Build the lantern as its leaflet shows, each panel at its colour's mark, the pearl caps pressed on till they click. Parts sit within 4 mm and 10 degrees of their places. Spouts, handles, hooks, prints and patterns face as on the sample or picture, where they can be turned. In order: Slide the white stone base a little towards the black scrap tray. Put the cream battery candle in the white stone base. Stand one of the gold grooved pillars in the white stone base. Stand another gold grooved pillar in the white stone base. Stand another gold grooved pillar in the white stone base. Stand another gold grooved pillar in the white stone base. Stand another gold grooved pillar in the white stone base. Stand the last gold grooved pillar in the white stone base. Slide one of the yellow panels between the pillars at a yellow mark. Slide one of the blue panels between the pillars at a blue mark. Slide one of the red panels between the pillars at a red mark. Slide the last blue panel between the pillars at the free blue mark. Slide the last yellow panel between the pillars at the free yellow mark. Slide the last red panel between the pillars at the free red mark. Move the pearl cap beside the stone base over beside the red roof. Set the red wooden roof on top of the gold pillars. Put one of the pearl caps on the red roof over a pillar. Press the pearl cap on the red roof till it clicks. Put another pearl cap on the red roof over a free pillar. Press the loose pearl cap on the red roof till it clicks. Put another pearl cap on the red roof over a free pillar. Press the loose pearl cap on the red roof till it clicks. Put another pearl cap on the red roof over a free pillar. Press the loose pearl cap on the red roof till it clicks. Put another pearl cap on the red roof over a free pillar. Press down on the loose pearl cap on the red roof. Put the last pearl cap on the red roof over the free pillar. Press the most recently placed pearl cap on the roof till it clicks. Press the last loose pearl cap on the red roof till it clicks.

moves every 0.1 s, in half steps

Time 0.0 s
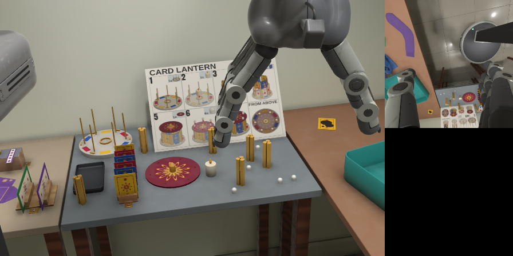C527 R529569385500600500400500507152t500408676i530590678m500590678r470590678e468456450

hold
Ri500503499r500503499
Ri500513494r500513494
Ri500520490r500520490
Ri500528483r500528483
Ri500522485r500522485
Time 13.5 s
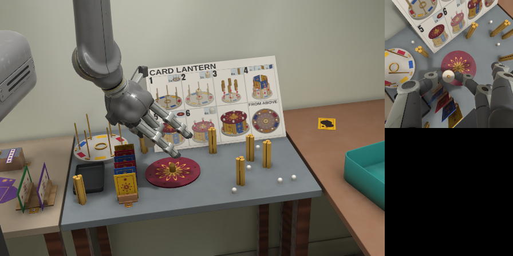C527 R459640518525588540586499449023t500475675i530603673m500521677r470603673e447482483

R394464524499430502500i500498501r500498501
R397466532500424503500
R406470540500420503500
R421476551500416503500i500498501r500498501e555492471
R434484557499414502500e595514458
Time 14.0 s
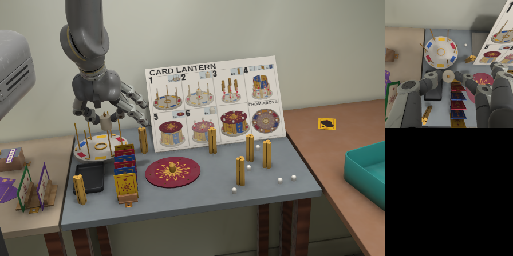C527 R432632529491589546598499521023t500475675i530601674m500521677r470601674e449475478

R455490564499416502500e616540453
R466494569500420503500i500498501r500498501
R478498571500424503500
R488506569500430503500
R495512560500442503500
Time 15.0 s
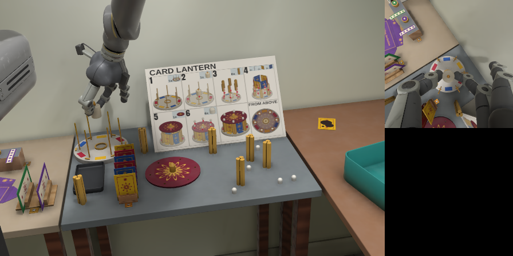C527 R423635551458588522546500589023t500475675i530599675m500521677r470599675e478506470

hold
hold
R497526500
R496554502
R496572502
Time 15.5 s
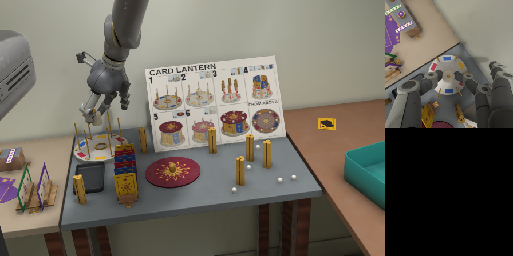C527 R422643551458588521545500589023t500475675i530599675m500521677r470599675e477511471

R500574500
R500568497
R500558500
R502534501
hold
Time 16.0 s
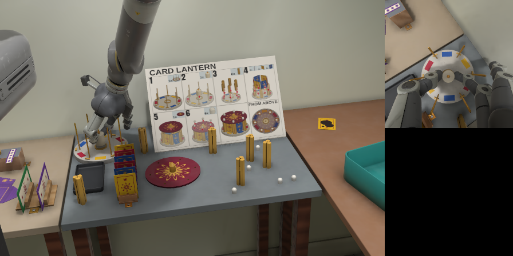C527 R422657551458588521545500589023t500475675i530599675m500521677r470599675e475524473

hold
hold
R498504499
R498508499
R500508500
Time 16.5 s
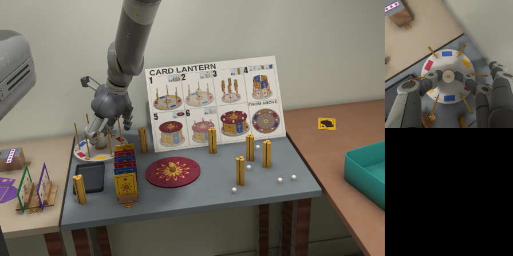C527 R422658551458588521545500589023t500475675i530599675m500521677r470599675e475525473

R500508500
R500508500
R500506500
R500504500
hold
hold
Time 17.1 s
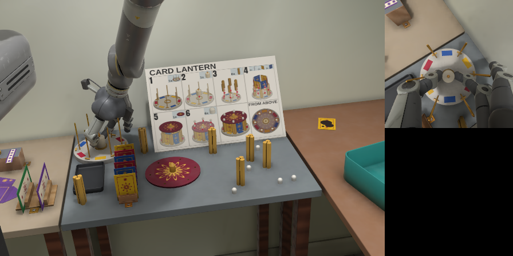C527 R422660551458588521546500589025t500474676i530599675m500522678r470599675e474527473

Rt500507498m500490497
Rt500499500m500499500
Rt500498500m500501500
Rt500497500m500502500
Rt500497500m500503500
R500498500
R500480500t500497500
R499460502
R499442502
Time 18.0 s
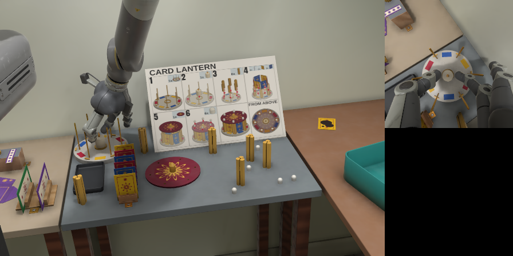C527 R422654551458588522545500589032t500470676i530599675m500525678r470599675e475523473

R498436499t500500499i500503498m500502500r500503498
R500442500t500501500i500508495r500508495
R500458500i500515491m500502500r500515491
R500478500i500516489r500516489
Ri500514490m500501500r500514490
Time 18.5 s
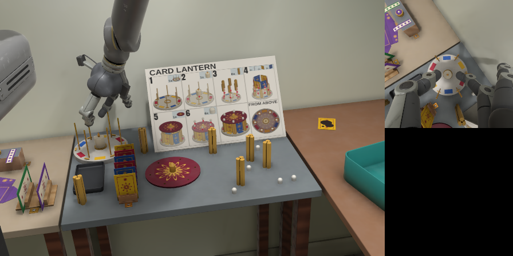C527 R422643551458588521546500589034t500470676i530615665m500527678r470615665e476511472

Ri500510492r500505495
Ri500507494r500505496
R501496496t500497500m500503500r500506494
R506478481i500502498
R513456464500502500500i500504496r500503497
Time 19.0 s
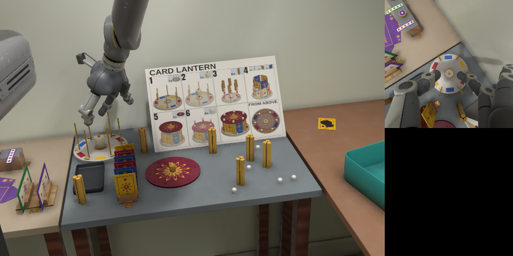C527 R423640549458588522546500589038t500468676i530621660m500530678r470620661e477509471

R524440449498506499500r500505496e527432460
R532438443500510497500
R546454453500518497500i500503497
R564476466500524494500r500501499
R591498478498528493500
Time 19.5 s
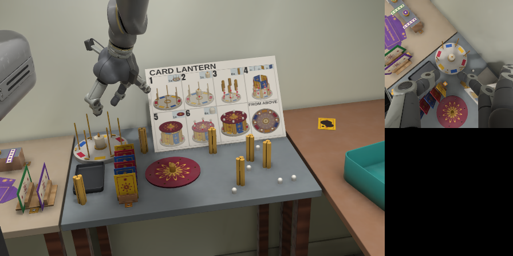C527 R436628536466590528560497580040t500467676i530621661m500530678r470625657e482490460

R611512486498530493500
R621520492498528493500i500503497
R623522496498526493500
R622524500500524494500
R622526503500520494500i500503497
